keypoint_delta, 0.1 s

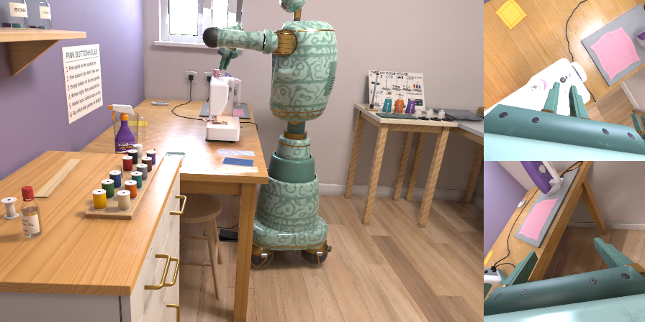R 281 444 2363, -70 49 52, 71 40 58, 110. L -93 189 2099, -30 92 27, 69 1 72, 19. Base. Camera 1278, 2 33 94, 100 -6 0

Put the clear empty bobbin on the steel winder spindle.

R500500500 L484500512506506485516506494 B500500500
